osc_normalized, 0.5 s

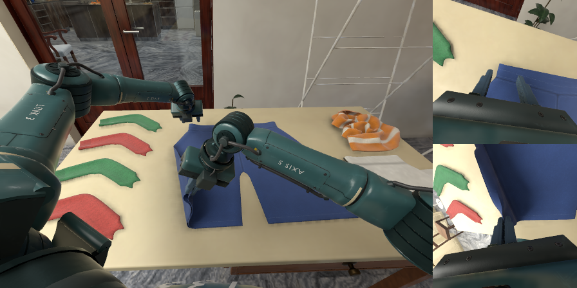R 329 234 262, -15 42 -89, 45 -77 -44, 3. L 643 456 218, 50 27 -83, 52 -85 3, 52. Base. Head 29 40. Camera 104 41 651, 67 37 -64, 48 -88 0

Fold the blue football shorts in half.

[0.000, 0.000, 0.000, 0.000, 0.000, 0.000, 1.00, 0.031, 0.016, -0.096, 0.000, 0.000, 0.000, 0.06, 0.000, 0.000, 0.000, 0.000, 0.000]
